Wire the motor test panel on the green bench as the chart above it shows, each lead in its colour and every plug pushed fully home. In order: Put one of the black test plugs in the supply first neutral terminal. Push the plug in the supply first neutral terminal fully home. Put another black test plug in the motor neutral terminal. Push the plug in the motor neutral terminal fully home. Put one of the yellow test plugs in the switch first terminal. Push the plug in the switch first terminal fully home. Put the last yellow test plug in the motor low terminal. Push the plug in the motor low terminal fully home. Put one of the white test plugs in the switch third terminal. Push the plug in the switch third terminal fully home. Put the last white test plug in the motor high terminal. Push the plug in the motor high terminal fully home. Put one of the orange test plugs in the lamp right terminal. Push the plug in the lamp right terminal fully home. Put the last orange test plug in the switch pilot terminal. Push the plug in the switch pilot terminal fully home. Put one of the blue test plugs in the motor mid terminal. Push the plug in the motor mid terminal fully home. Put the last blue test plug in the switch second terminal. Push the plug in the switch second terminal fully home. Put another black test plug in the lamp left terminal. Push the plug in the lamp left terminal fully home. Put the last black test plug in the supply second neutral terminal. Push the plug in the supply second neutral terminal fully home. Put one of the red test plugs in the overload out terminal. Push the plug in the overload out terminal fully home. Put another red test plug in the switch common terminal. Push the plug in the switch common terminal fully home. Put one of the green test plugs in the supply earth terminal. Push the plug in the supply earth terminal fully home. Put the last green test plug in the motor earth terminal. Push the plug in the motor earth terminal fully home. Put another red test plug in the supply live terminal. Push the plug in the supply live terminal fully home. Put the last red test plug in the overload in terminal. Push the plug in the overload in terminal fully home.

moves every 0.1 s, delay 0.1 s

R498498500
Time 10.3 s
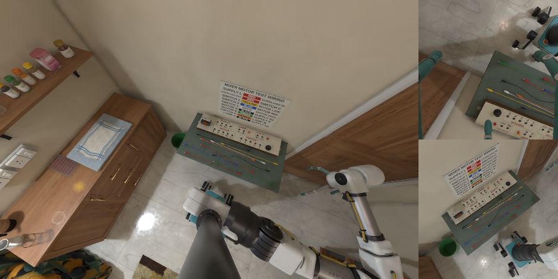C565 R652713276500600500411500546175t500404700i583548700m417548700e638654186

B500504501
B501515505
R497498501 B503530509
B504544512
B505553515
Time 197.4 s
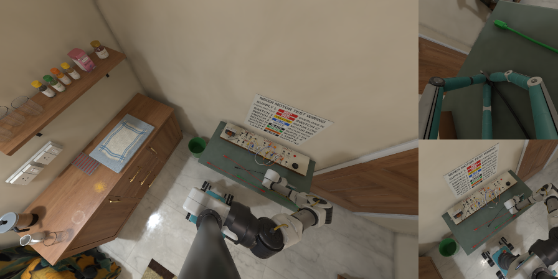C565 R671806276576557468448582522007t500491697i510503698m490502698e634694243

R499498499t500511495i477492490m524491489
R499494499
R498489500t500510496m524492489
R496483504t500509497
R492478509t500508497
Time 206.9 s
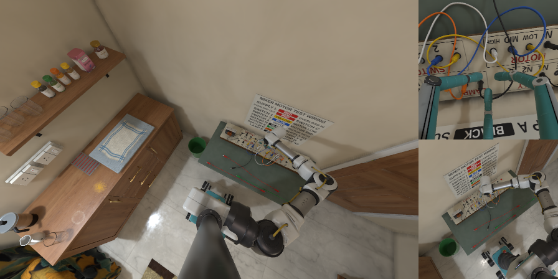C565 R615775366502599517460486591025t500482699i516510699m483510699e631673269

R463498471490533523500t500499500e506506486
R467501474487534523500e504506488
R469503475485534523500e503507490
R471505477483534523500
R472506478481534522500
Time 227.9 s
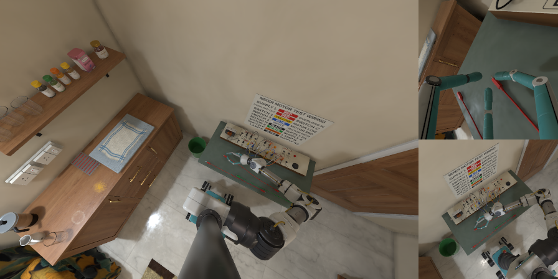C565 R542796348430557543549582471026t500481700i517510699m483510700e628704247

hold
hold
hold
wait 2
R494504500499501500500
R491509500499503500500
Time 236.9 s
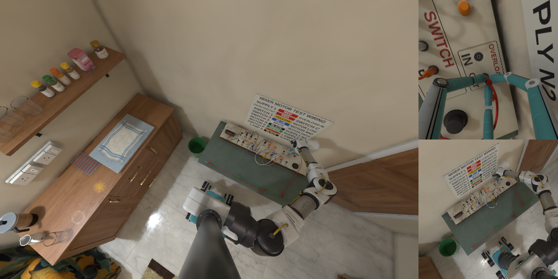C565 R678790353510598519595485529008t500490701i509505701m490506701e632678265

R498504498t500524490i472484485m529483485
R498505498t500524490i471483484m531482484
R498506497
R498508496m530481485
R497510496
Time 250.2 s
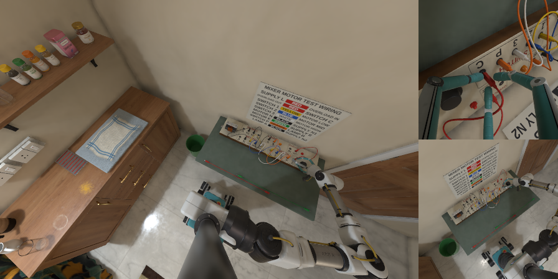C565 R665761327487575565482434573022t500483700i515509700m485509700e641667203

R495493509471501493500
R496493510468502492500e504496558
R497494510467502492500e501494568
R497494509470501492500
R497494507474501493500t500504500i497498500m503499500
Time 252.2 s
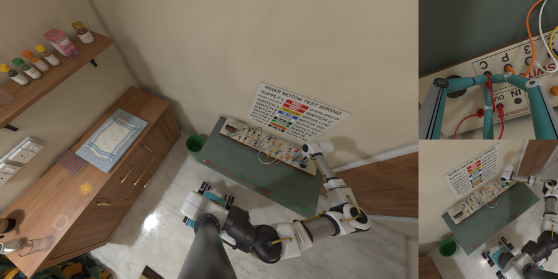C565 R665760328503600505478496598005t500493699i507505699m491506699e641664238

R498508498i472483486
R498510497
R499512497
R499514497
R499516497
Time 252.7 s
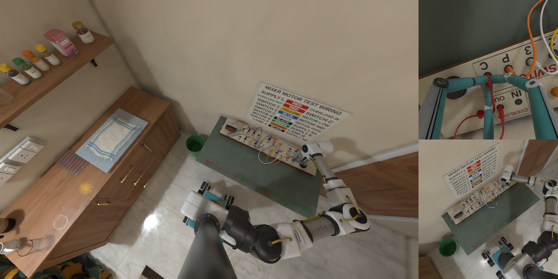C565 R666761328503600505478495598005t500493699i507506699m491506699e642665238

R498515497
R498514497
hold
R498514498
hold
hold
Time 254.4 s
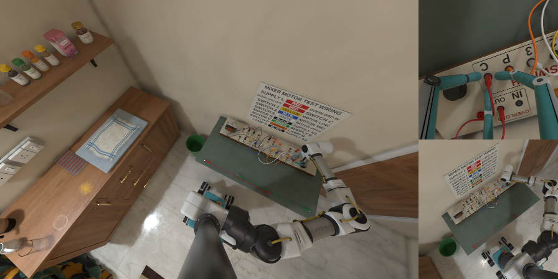C565 R665762327503600505478496598027t500480700i517510699m483510699e641665237

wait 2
R499494500e498505500
R499485500e497507498
R498476499e495507496
R498470499e494503497
R498470499e494498498
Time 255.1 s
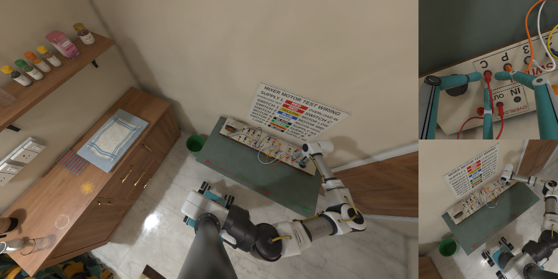C565 R665760329503600505478496598026t500481700i517510699m483509699e641670237

R499473499e494495500
R499476499e494493501
R499475500e494492502
R498475499e494493502
R498478500e493496502
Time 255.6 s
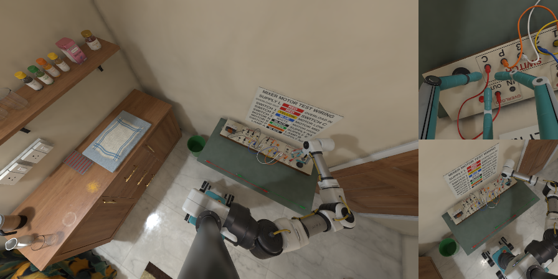C565 R667760331503600505478496598026t500481700i517510699m483509699e640678239

R499485499e492500503
Re493504503
hold
hold
hold
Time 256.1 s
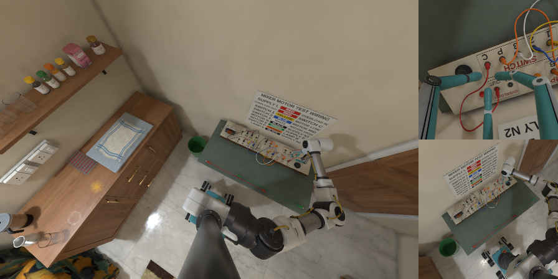C565 R667762332502600505478496598026t500481700i517510699m483509699e638686241

hold
R498500489499498498500
R498502479498496497500
R498505465497494495500
R498507456495492492500
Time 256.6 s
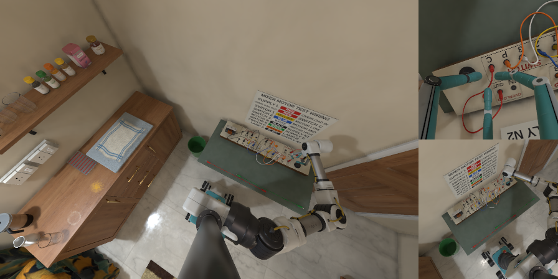C565 R667763328505600503475498597026t500481700i517510699m483509699e638686238

R497510447492489489500
R496511443489486486500
R496512441486482484500
R496513443484480482500
R496514445481479482500
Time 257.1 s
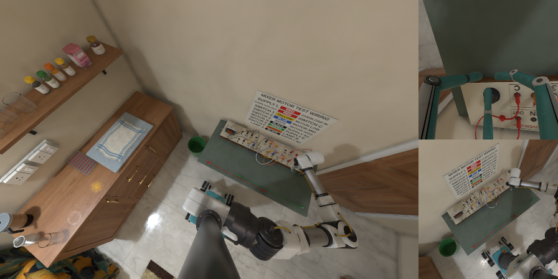C565 R668768304525596492458519589026t500481700i517510699m483509699e640684221

R495514448479480482500
R495515448477481482500
R496516448476481483500
R496518445475483484500
R497520443476485486500
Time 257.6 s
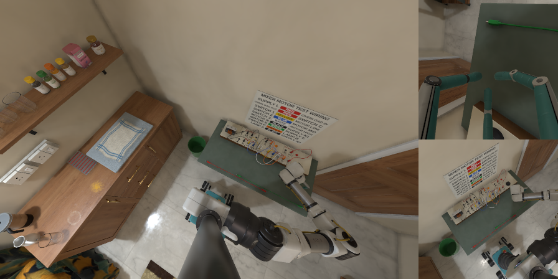C565 R669774279555580475444557560026t500481700i517510699m483509699e639685212

R497522442478487488500
R498524443481490490500
R498526449485492492500
R499526457489495494500
R499525470494497497500e497505496
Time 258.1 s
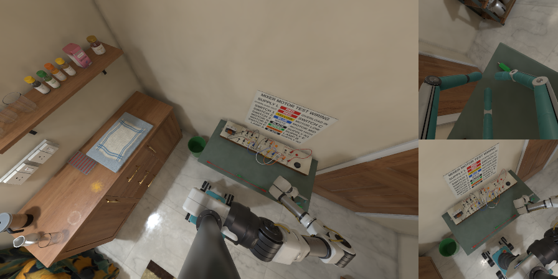C565 R670784254572560465448580530026t500481700i517510699m483509699e637689206

R499522481
R499514491
hold
hold
hold
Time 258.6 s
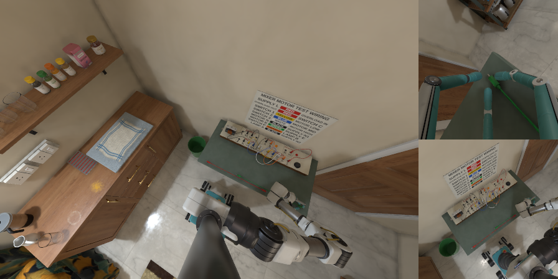C565 R670791247573558464448582526026t500481700i517510699m483509699e636692206

R502505500
R505511501
R504514501
R501512501t500502500i498499500m502499500
R499510500t500506498i494496498m507497498
R499507499t500502500i499499500m502499500
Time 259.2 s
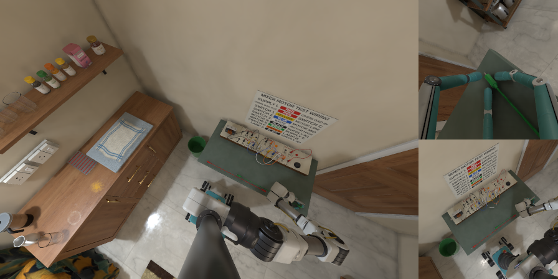C565 R672796248573558464448582526025t500481700i516510699m483509699e635694207

R499504500t500504500i497498500m504498500
R499502500500501500500
Rt500501500i501503501m500502501
Rt500507498i491498498m509498498
Rt500514495i482493494m518493493
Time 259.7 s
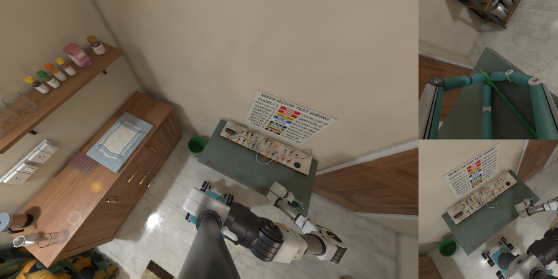C565 R672798248573558463449582526013t500486699i513504698m488504699e635696208

Rt500520492i474488489m526488488
Rt500495502i500504502m499504502
Rt500496502i498505501m501504501
Rt500504499i488499497m512498497
Rt500516493i477492490m523491490
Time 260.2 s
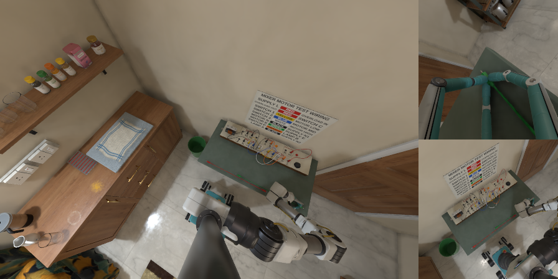C565 R672798248573558463449582526007t500490698i510501698m490501698e635696208

Rt500518492i474490488m526490488
R499499499t500515494
R499495499
R499490499t500513495i474491488
R499481501i474490488m526490488
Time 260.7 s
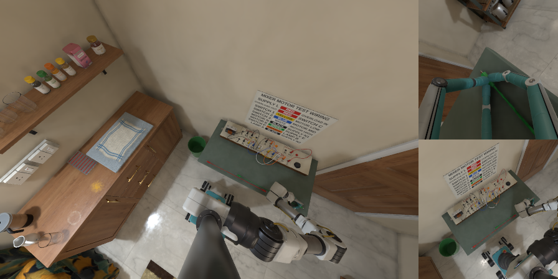C565 R672797248573558463449582526001t500496696i508500698m492500698e635695208

R499472505t500511496
R497462514
R494454523501500500500
R490447536505501502500
R486442546508502503500
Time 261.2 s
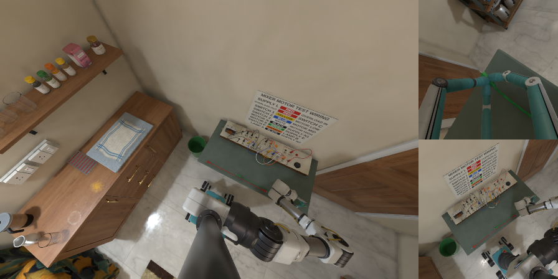C565 R671785252573558464448581527001t500496696i508500698m492501698e637690206

R481442554511502504500
R476445559513503506500i473491487m527490487e507490520
R473449561515503507500
R471453561516504508500
R468458559518505509500
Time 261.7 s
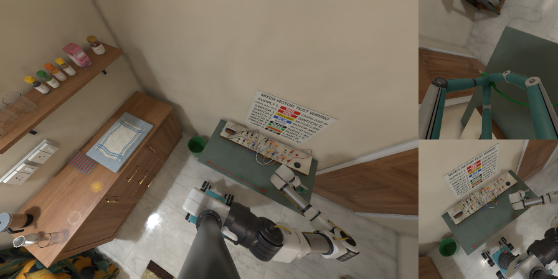C565 R662761276567569472443571542001t500496696i508501698m492501698e639685213

R466461558519505510500
R465465556521506512500
R464468555522507513500
R463472552522508514500
R462475552523508515500
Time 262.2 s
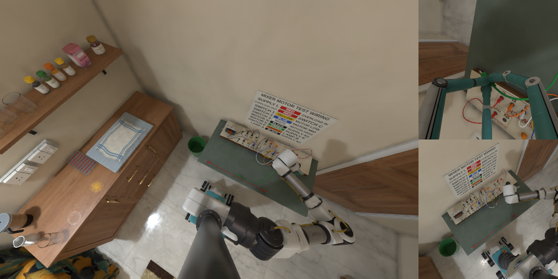C565 R647746303552585491438545565001t500496696i508501698m492501698e640686224

R461478550523508516500t500510497i472491487m528491487e498502513
R460480549523508517500e498502512
R459483549522509518500
R458486550521509518500
R457489551520509519500
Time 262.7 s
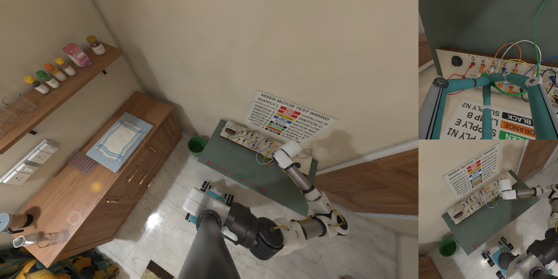C565 R629738327530594516442505581001t500496696i508501698m492501698e639688233

R455492551520508519500
R454496551519508519500
R453500552517507518500t500509497i472492487m528491487
R451505554516507517500
R450510556514506516500
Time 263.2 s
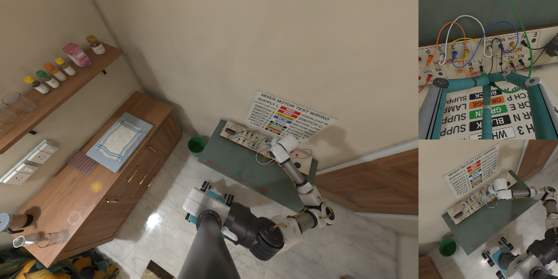C565 R607735352507591541458466584001t500496696i509501698m492501698e633696242

R450518557513505515500
R453525558512504514500
R457536558510504513500
R463545557509504511500
R472554552507503508500t500508497i471493487
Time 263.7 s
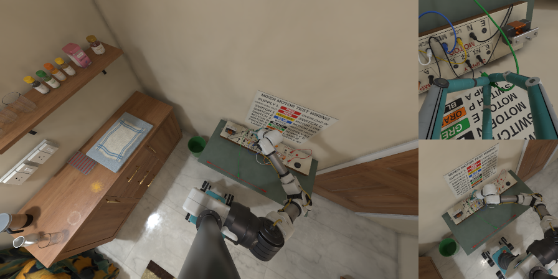C565 R586743379491582557475443578000t500497697i509501698m492502698e620710255

R482559546505502505500
R491558535503501503500e474515515
R497553526m529492486
R500542516
R500532510
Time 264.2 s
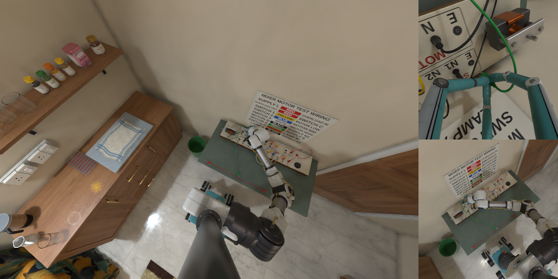C565 R578768399485577562483436575001t500497697i508501698m492502698e606720264

R500519505501500499500
Rt500515494i473488488m526488488
hold
hold
hold
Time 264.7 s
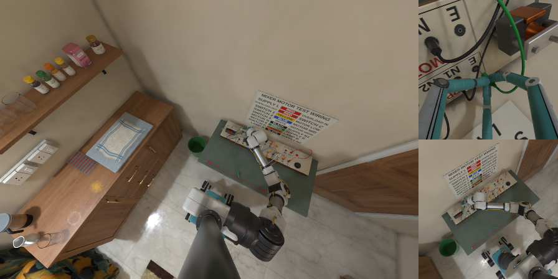C565 R578777402485577563483436575000t500497696i508501698m492502698e603722266

Ri473488487m527487487
hold
R500499499
R502504500502500503500
R504508500503500505500
R504510500503500505500
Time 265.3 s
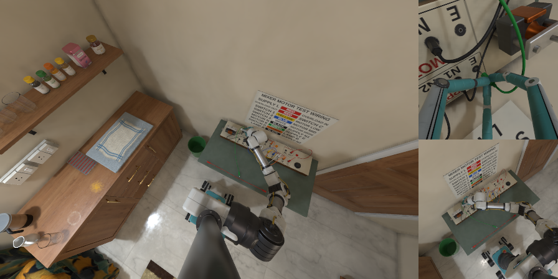C565 R579778402484576563484435574000t500498696i508501698m492502698e603722265

R502507500
R500506499
R499505499
R499506499
R499506499
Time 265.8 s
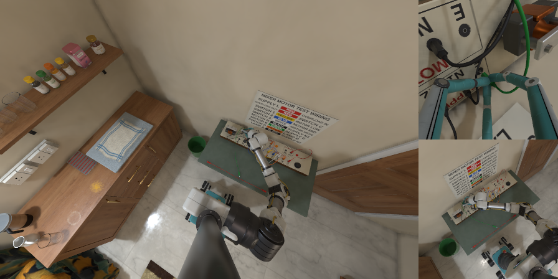C565 R580781402481574565486432572000t500498696i508502699m492502698e603723264

R499506499
R499507498
hold
hold
hold
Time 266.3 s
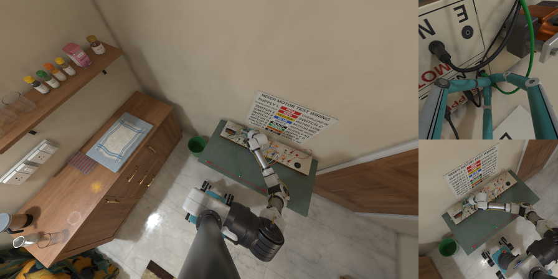C565 R580783402481573565486432572000t500499696i508502699m492503699e602724264

R499501499
R499500499t500506497i480491491m520490491
Rt500494501i495499497m505499497
Rt500486504i505505501m495505501
Rt500485504i506507501m493506501
R499499500498500499500t500487503i507507502m493506502
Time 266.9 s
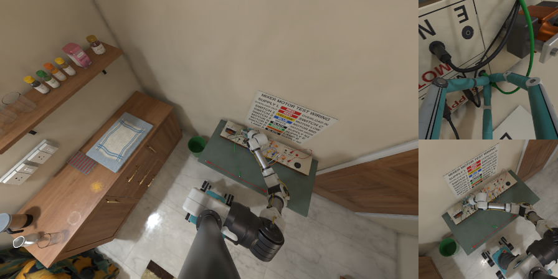C565 R580783402481574565486432572004t500493697i509503698m491503698e602724263

R498496503492500497500t500492501i504503501
R497495505485500495500i501500500m499500500
R495494508477500492500i499499500m501499500
R495494509472500490500t500500501
R494492510469500489500t500501500
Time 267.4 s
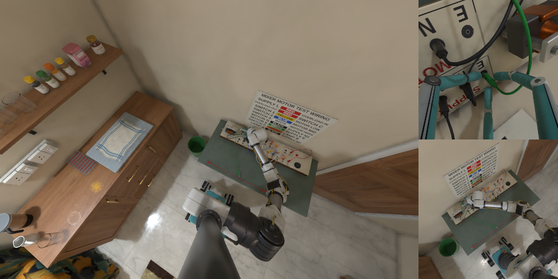C565 R580783402485584553483445582024t500479700i515509700m485508700e600718273

R494493509469500489500t500504500e452443576
R495493506476500491500t500504499e455450560
R498493503485500494500
R499496501491500496500
R499497501493500497500
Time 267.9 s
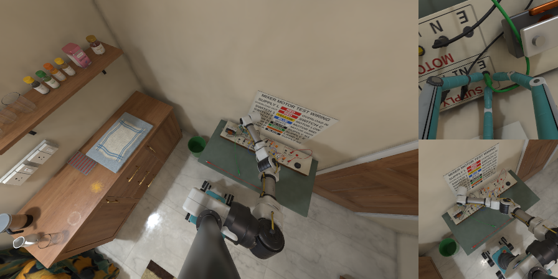C565 R579782403498599516478484596020t500483700i514508700m486508700e585699299

R492504498492499498500e466476524
R488510493490498499500e455467526
R496500498494500498500t500503500i498499500m503499500e445463529
R505488504499502497500t500506500i495497500m502499499e456470521
Re478483510
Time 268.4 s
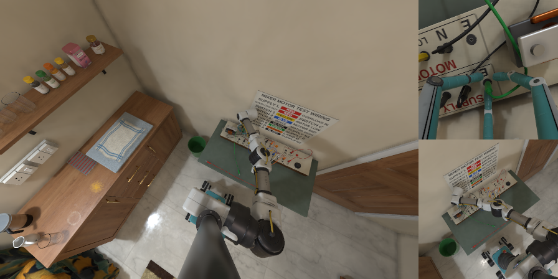C565 R577785401500600504476497597021t500484700i513507700m483510701e568687310

Rt500506500i495498500
Rt500501500i495498500m498502500
R501498497i495497500
Rt500506498i494497498m505498499
Rt500515494i484491492m515492494
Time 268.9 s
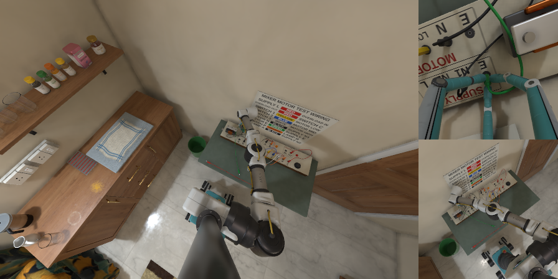C565 R579783404503600505478495597009t500488700i507504700m488506699e562683313

Rt500523490i475486486m524487489
Rt500525490i472485485m526486487
hold
R500499496e511499500
R499500495e518499500
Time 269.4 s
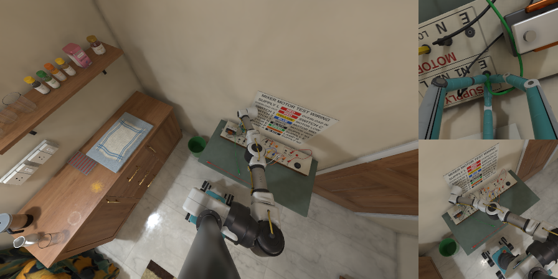C565 R580783404502600505478495597005t500491699i506504700m491505699e562683312

hold
R500501495
R499503495e492505501
R499504496e485506501
R499504496e486505501
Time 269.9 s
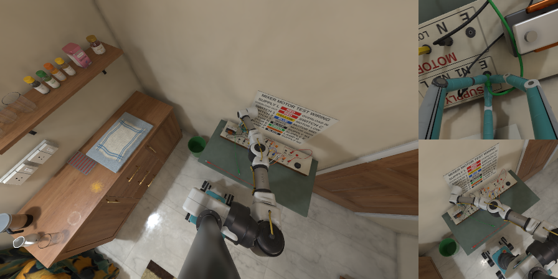C565 R580782404502600505478496597005t500491699i506504699m491505699e566682312

hold
hold
hold
R500502501503500498500e533499495
R499501500505500497500e561494488
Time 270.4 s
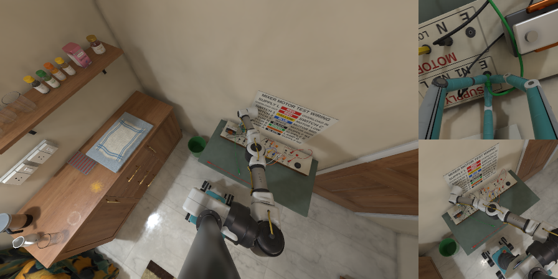C565 R580782404502600505478495597005t500492699i506505699m491505699e563682313

R499502495507499497500
R498502493507499498500
R497503494505500499500
R497504496
R497506498
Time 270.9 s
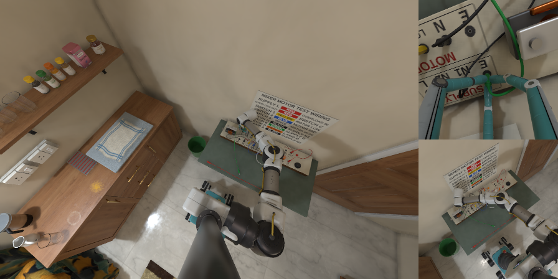C565 R579782404506599513477489597005t500492699i506505699m490505699e585679308

R497507498
R497509498
R497511498
R498512498
R498513498
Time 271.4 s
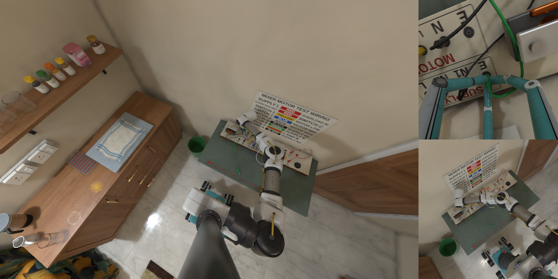C565 R579783404507599514477488597005t500492698i505506699m489505699e586680308

R498515498
R498516498
hold
hold
hold
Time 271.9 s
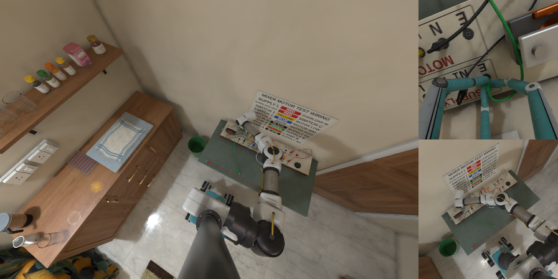C565 R579785405507599514477488596007t500495697i498510697m485499698e585681309

hold
hold
hold
Rt500507498i494479494m515508498
hold
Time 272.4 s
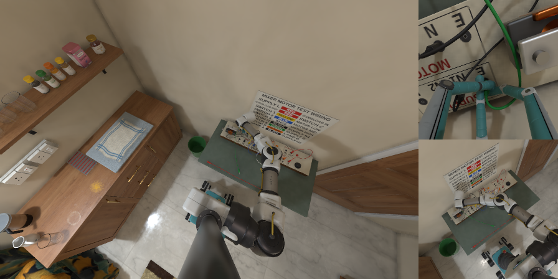C565 R578787403506599514477488597017t500509692i484508692m502482689e584682307

R499499499500500500500
Rt500508497i493478493m513509499
hold
Rt500508497i494479493m512509499
Rt500507498i494480494m511509500
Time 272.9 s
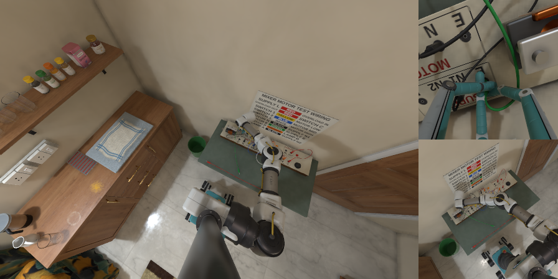C565 R578787403506599514477488596024t500513692i481506692m509479687e584682307

R499499499i494480493
Rt500507497m511509499
R498499499t500507497i496481494m512508498
hold
R499500498t500505498i495489495m506502499
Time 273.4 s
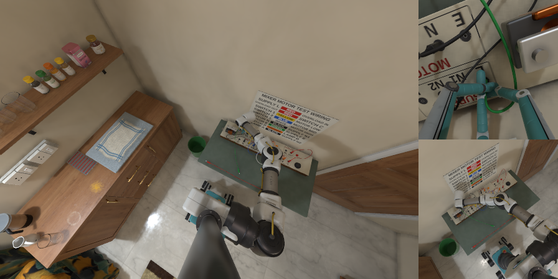C565 R577787403506599514477488596028t500515692i477503691m511480688e584682307

R502500498t500492502i508497501m494509504
R504501498500500499500t500474506i526508507m477518509
R504500498t500470507i536513510m470523511
R503499498t500466507i537512509m470526510
R505498499t500472505i532500505m479525507
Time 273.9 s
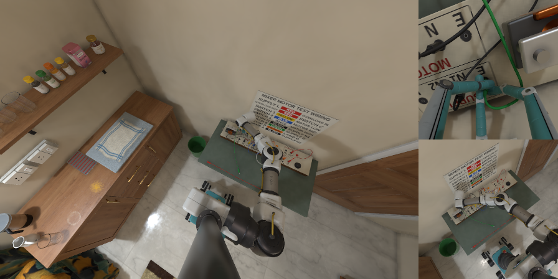C565 R578787403506599514476488596006t500500695i494511695m494486694e584682307

R501497501t500488502i522497502m493522503
R499496500501501499500t500499501i515495501m504507500
Rt500503500m508499499
R498496499t500504500i503499500m507494499
R498495499t500503499i500499500
